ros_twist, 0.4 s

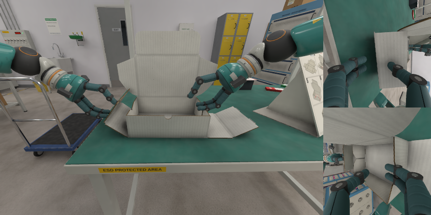R 556 -115 94, 12 74 -66, 8 -67 -74, 35, tips 0 -27 146, 12 25 146, -12 26 147. L 561 181 65, 11 -77 -63, -15 -64 76, 47, tips 0 32 146, 12 -32 146, -12 -32 147. Base. Head 0 26. Camera 197 0 239, 90 0 -43, 0 -100 0

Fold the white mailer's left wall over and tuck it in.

right_twist: {linear: {x: 0.000, y: 0.000, z: 0.000}, angular: {x: 0.00, y: 0.00, z: 0.00}}
right_gripper: {position: 0.054}
right_thumb: {thumb_x: 0.000, thumb_y: 0.000, thumb_z: 0.000}
right_index: {index_x: 0.000, index_y: 0.000, index_z: 0.000}
right_middle: {middle_x: 0.000, middle_y: 0.000, middle_z: 0.000}
left_twist: {linear: {x: 0.008, y: -0.065, z: 0.006}, angular: {x: 0.02, y: -0.08, z: -0.01}}
left_gripper: {position: 0.047}
left_thumb: {thumb_x: 0.000, thumb_y: 0.000, thumb_z: 0.000}
left_index: {index_x: 0.000, index_y: 0.000, index_z: 0.000}
left_middle: {middle_x: 0.000, middle_y: 0.000, middle_z: 0.000}
cmd_vel: {linear: {x: 0.000, y: 0.000}, angular: {z: 0.000}}
head: {pan: 0.00, tilt: 0.00}
